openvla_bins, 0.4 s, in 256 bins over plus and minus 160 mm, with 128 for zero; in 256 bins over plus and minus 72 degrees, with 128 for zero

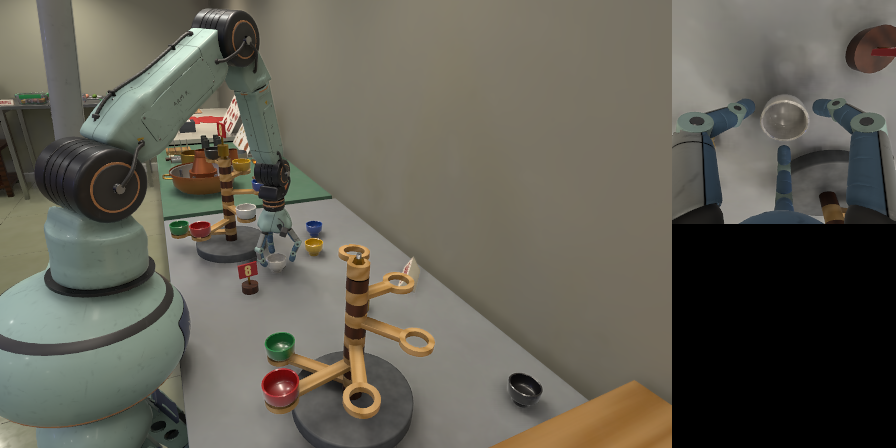R -172 93 1143, -2 91 40, -99 -6 9, 73, tips 0 -45 146, 39 23 146, -38 22 146. Base. Camera 595, 2 -92 -40

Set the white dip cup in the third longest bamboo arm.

128 136 132 128 128 128 133 128 128 128 128 128 128 128 128 128 128 128 128
